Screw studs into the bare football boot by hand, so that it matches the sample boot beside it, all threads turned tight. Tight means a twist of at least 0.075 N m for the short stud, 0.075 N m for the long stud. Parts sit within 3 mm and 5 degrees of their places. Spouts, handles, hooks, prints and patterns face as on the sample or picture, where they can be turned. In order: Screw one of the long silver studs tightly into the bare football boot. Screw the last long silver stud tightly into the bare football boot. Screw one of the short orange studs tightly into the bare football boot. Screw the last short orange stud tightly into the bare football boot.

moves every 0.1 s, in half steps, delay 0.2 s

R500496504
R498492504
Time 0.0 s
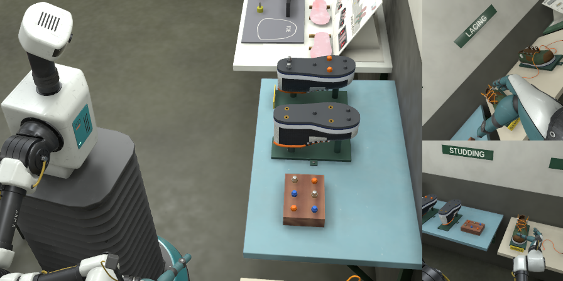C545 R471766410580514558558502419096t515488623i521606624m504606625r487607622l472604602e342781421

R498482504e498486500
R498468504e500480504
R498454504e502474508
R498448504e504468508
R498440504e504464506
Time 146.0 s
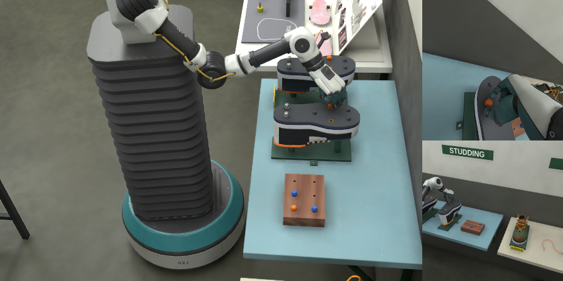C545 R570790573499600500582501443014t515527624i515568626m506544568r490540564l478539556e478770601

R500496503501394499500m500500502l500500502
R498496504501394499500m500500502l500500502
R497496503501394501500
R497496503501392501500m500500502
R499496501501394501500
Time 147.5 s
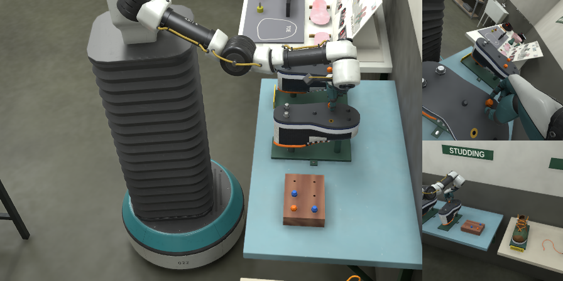C545 R571791573500600500504500600014t515527624i515568626m507544574r490540566l479539560e500740577

R497496503499504499500
R497496503500506500500t500505500i501493500
R499496501500508500500t500506500i501493500
R499494501500512500500t500506500i501493500
R497496503500518500500t500504499i500495499
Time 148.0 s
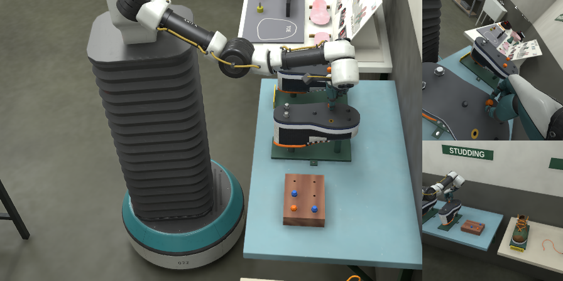C545 R570791573500600500508500600006t515531625i516561626m507544574r490540566l479539560e499742577

R496498501500534500500t501510496i502489496m500500498r500500498l500500498
R497498500500552500500t502517494i503484493m500500497r500500497l501500497
R497496500499572499500t502518494i503483493m500500497r500500497
R496496501499586499500m500500497r500500497l501501497
R496496501500598500500m500500497r500500497
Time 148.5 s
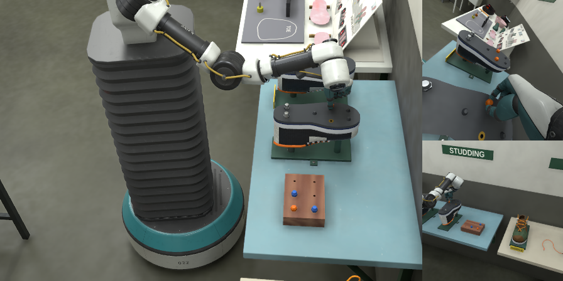C545 R571791573500600500538500592003t514533624i516559626m507544572r490540564l479539557e492751574

R499496501500604500500t504517494m500500497r500500497l500500498
R499496501500606500500m500500497r500500497l500500498
R499496501500606500500
R497496503500606500500m500500497r500501497l500501498
R497496503499606501500
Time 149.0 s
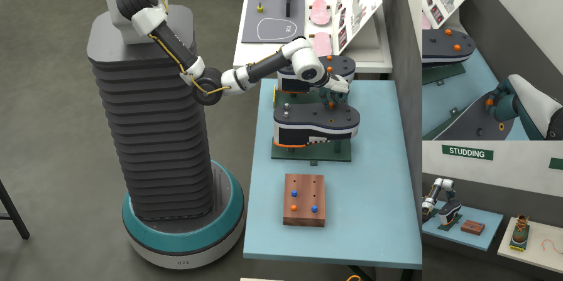C545 R570791573500600500597500526003t514534624i516559626m507544567r490540559l479540554e476768578

R497496503499608501500t503516495m500500497
R497496503497608503500m500501498r499501499l500501499
R497496503497608503500
R497496503497606503500
R497496503499606501500r500502499
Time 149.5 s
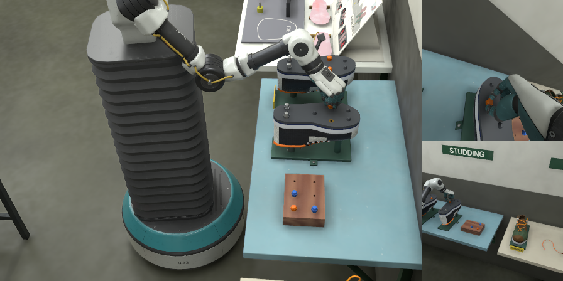C545 R570791573500600501576501435004t515533624i516559626m507545563r490541557l478541551e477771599

R497496503499606501500
R497494503499594501500
R497494503499576501500
R497494503500548500500
R497494503500520500500
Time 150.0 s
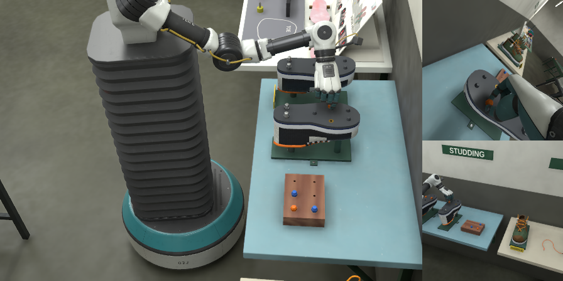C545 R570791573500600500496500400004t515533624i516559626m507545563r490543556l478542551e491759608

hold
hold
R497494503500496500500t502510497i501489496
R497494503500490500500t500502500i500498500
R497492503500478500500t500498500i500502500
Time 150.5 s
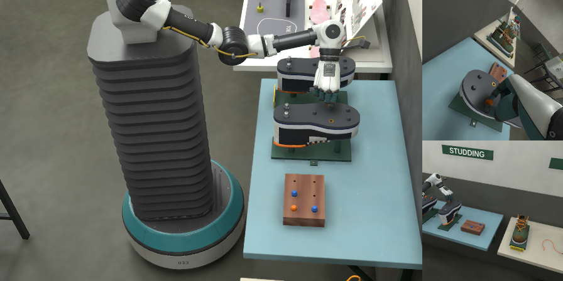C545 R570791573499600500482500402004t515533624i516559626m507545563r490543556l478542551e496753608

R497492503500464500500t500497500i500504500
R499494501501434499500t500493499i500507499m500500502r500499501l500499501
R499496501501408499500i500507499m500500504r500500503l500499504
R497496500499396499500t500497500i499504500m500499504r500499504l500499503
R499496501499396499500i499501500m500500506r500497505l501499505
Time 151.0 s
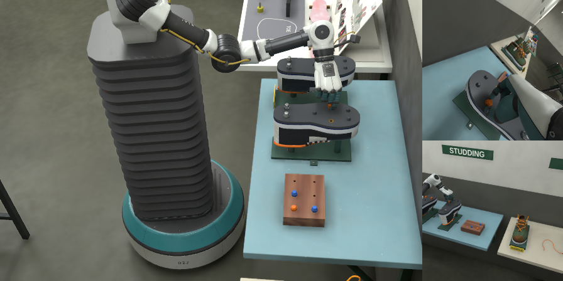C545 R570790573499600501520501402013t515527624i516565625m507545564r490543557l478541552e490760608

R499498501500396500500m499500506r500498505l501499504
R499496501500394500500t500501500m500500502r500499505l501499504
R499496501500392500500m500500502l500500502
R500496503500392500500m500500502r500500502
R498496504501394499500m500500503l500500501
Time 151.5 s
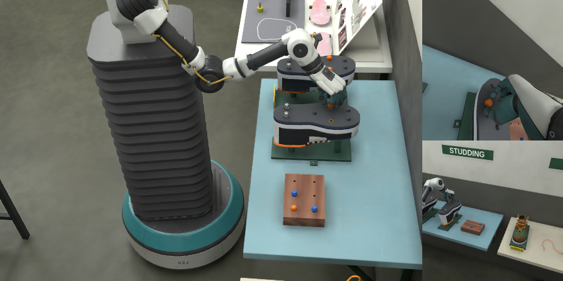C545 R570790573499600500592501460015t515526624i515568625m506544571r490540564l479539559e476771597

R497496503501394499500
R497496503501394501500
R499496501501394501500
R499496501501394501500
R499498501503398500500
